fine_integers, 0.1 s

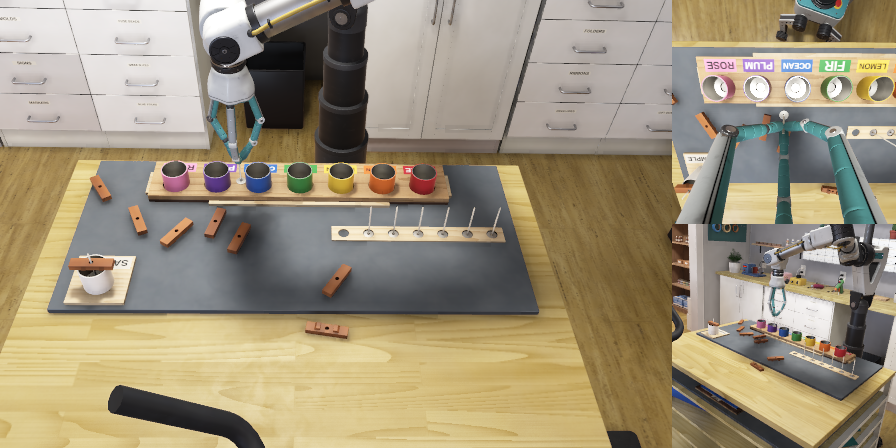R -68 -603 1015, 0 0 -100, 97 -24 0, 0, tips 0 -7 200, 5 3 200, -5 3 200. Base. Camera 334 -1473 1818, -15 67 -72, 97 26 3
-6761,-60267,101541,24671,19386,40,20,0,-723,19970,516,306,19962,-550,301,20001,0,0,0

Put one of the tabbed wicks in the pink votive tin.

-13870,-59823,102222,24697,19401,-25,0,0,-594,19969,242,120,19838,-236,159,19964,7,8,-2
